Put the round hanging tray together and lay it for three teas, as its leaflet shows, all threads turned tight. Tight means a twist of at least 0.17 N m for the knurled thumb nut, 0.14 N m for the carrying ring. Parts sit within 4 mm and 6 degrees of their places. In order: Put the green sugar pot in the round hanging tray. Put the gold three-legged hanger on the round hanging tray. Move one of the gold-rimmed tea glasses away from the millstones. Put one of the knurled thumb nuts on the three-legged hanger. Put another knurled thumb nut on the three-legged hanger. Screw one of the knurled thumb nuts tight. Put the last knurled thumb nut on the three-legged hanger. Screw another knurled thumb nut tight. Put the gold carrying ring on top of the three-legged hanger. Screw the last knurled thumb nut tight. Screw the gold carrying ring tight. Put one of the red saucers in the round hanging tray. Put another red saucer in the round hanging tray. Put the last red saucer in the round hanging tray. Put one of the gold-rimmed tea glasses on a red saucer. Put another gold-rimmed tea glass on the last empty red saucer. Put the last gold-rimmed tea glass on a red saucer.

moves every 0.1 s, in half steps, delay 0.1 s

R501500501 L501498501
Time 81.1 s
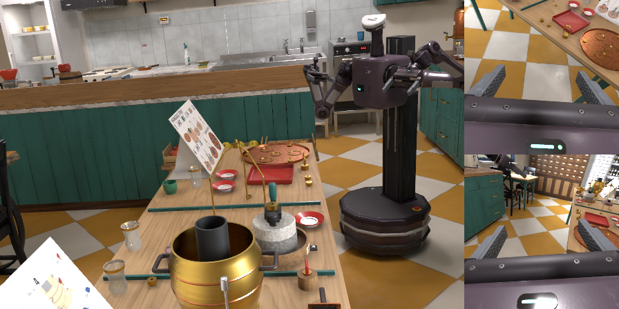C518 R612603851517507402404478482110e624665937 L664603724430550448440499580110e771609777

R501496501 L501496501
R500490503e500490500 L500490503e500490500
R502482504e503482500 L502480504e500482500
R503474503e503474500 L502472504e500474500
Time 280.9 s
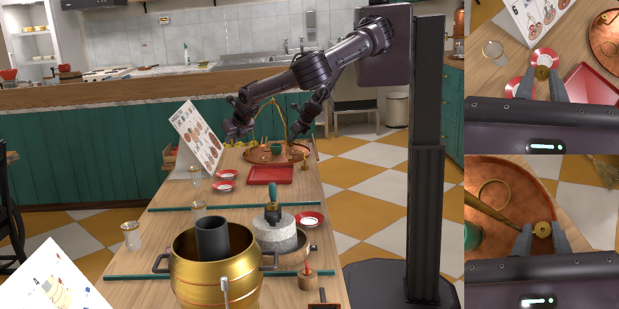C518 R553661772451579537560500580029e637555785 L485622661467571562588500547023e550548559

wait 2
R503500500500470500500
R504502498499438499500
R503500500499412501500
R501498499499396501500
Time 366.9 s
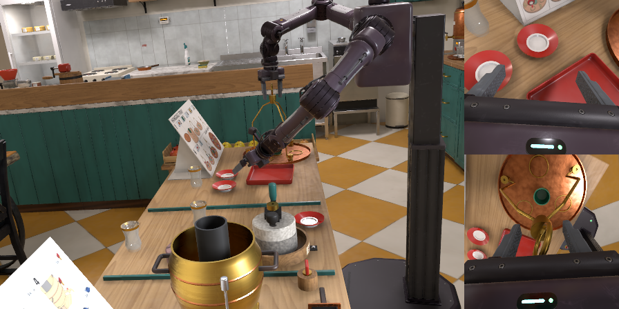C518 R534601745500600500590500544064e600509774 L497652667447562558574499567110e556570564

R503498500500394500500
R504498498500396500500
R503500500500396500500
R503498500500394500500
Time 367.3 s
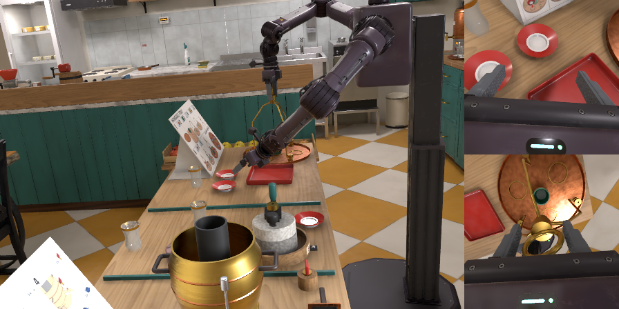C518 R535601745500600501531499595064e600506772 L497652667447562558574499567110e556570564

R503498500500394500500e497494494
R501498499500396500500e496508502
R503498500500396500500
R503500500500398500500
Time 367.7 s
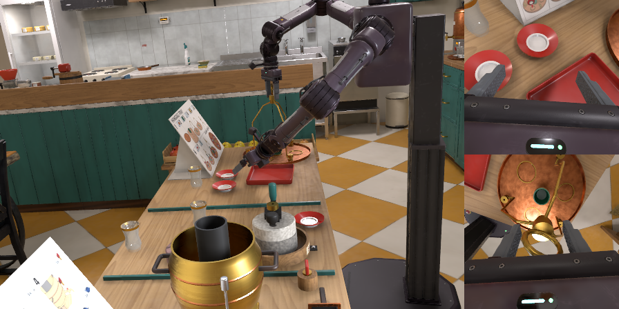C518 R535601745500600501452499588064e600505772 L497652667447562558574499567110e556570564

R503500500500412500500e494506497
R503498500500432500462
R503498500500462500500
hold
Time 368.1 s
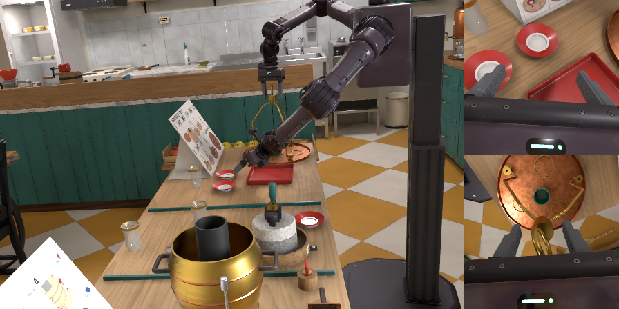C518 R535601745500600500408500540064e600505772 L497653667447562558574499567110e556570564

hold
hold
hold
R503498500500506500500
